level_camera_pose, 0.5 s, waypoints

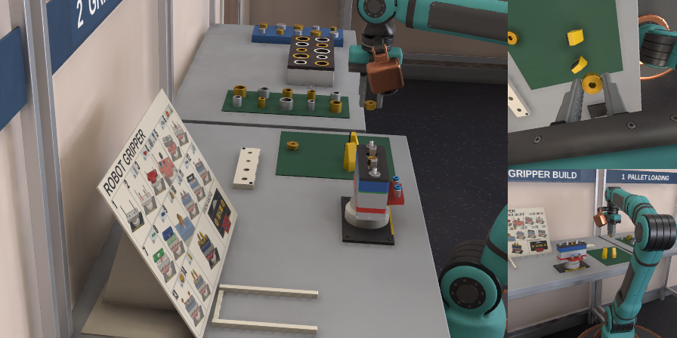R 277 636 1679, 0 100 1, 100 0 -9, 26. Camera 798, 1 43 90, 100 -3 0
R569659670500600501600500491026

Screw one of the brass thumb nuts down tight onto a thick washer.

R566653635500600500600500492000
